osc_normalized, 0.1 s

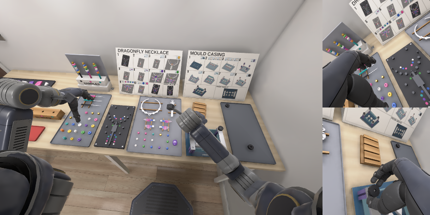R 443 -120 84, -1 0 -100, 81 -59 -1, 28, tips 15 25 125, 24 68 125, 6 68 125, -10 42 58, -22 40 53. L 404 370 229, 0 0 -100, -100 0 0, 96, tips 15 12 123, 21 -106 124, 4 -106 125, -13 -107 122, -28 -104 102. Base. Camera 108 9 665, 60 5 -80, 9 -100 0

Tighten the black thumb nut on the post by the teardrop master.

[-0.004, 0.001, 0.003, 0.000, -0.009, 0.305, 0.40, 0.000, 0.000, 0.000, 0.000, 0.008, -0.001, 0.000, 0.000, 0.000, 0.000, -0.010, 0.028, 0.000, 0.000, 0.000, -0.002, -0.003, 0.002, 0.000, 0.000, 0.000, -1.00, 0.000, 0.000, 0.000, 0.000, 0.000, 0.000, 0.000, 0.000, 0.000, 0.000, 0.000, 0.000, 0.000, 0.000, 0.000, 0.000, 0.000, 0.000]
